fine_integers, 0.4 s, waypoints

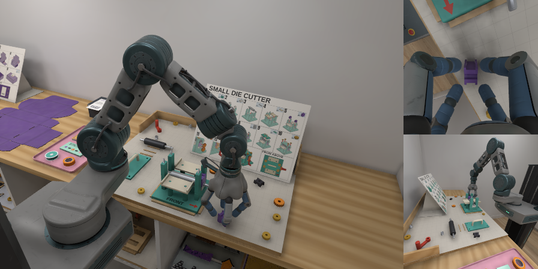R 324 -310 62, 0 0 -100, 42 -91 0, 45, tips 0 -32 157, 32 0 157, 0 32 157, -32 0 157. Base. Camera -269 -471 711, 78 33 -52, 42 -91 5
32448,-30958,6236,-30663,-6708,-4,4514,0,-3223,15684,3247,0,15681,0,3191,15692,-3164,0,15695,0,0,0

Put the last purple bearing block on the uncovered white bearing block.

32456,-30981,5377,-30676,-6711,-8,4481,0,-3196,15813,3187,0,15770,0,3198,15781,-3183,0,15784,9,-1,3
